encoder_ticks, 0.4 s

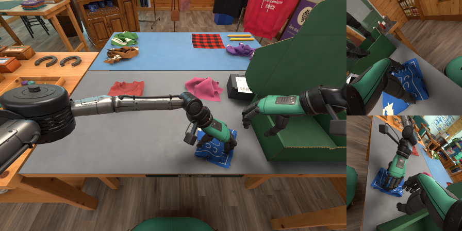R joints 108 93 -109 127 102 -50 -28, 391 -260 132, 0 0 -100, 57 82 0, 44, tips 15 17 124, 21 76 125, 4 76 125, -12 77 122, -28 79 110. L joints 81 13 -98 86 97 -45 -38, 388 -149 16, 0 -2 -100, 23 97 -2, 91, tips 15 8 124, 20 -95 127, 4 -101 126, -12 -96 121, -28 -97 106. Torso joints 251. Base. Head 0 43. Camera 132 0 500, 65 0 -76, 0 -100 0
3276,3105,808,3489,3205,1476,1728,44,15,17,124,21,76,125,4,76,125,-12,77,122,-28,79,110,2965,2191,935,3028,3157,1532,1613,91,15,8,124,20,-95,127,4,-101,126,-12,-96,121,-28,-97,106,251,0,0,2048,2047,2536

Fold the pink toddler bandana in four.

3276,3104,807,3489,3205,1476,1728,44,15,17,124,21,76,125,4,77,125,-12,77,122,-27,79,110,2996,2209,953,3063,3163,1509,1644,93,15,9,124,21,-102,125,4,-103,125,-12,-99,121,-28,-100,105,251,0,0,2048,2047,2536
